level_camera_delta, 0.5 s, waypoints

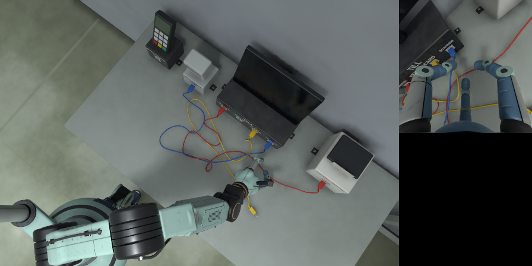R 192 1112 66, 53 68 50, -10 64 -76, 39, tips 0 -27 146, 24 14 146, -24 14 146. Base. Camera 1199, -2 99 17, 100 2 0

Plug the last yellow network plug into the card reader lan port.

R476498466444524509501i500500500m500500500 B500500500
